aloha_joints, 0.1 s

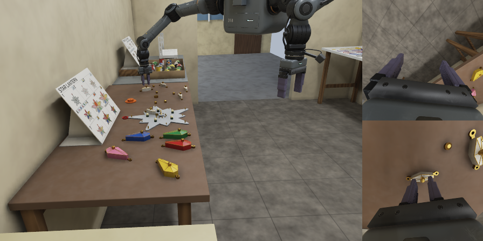R joints 64 81 -107 69 -48 11 5, 307 -683 57, 0 0 -100, -98 22 0, 29. L joints -4 108 -17 129 -62 1 37, 300 450 244, 0 0 -100, 100 0 0, 94. Torso joints 665. Base. Camera 1183 987 545, -53 -75 -39, -81 59 -4
[-0.074, 1.886, -0.297, 2.244, -1.086, 0.022, 0.643, 1.00, 1.110, 1.414, -1.866, 1.197, -0.837, 0.188, 0.085, 0.30, 0.665, 0.000, 0.000, 0.000]

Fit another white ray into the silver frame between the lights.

[-0.076, 1.884, -0.296, 2.243, -1.085, 0.020, 0.643, 1.00, 1.100, 1.383, -1.906, 1.164, -0.789, 0.208, 0.103, 0.30, 0.666, 0.000, 0.000, 0.000]
